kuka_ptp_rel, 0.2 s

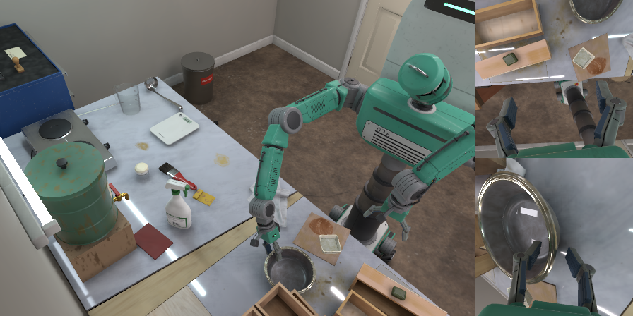R joints 98 14 34 62 -14 -37 13, 651 -159 49, 9 45 -89, -18 -87 -46, 45. L joints 153 -5 23 105 -9 -48 29, 458 120 312, 0 0 -100, 0 -100 0, 116. Torso joints 332. Base. Camera 1325 153 1330, -55 -42 -72, -65 76 5

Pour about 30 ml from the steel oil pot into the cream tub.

R: PTP_REL {A1 -0.92, A2 -0.61, A3 0.09, A4 -0.81, A5 0.13, A6 0.29, A7 -0.07}
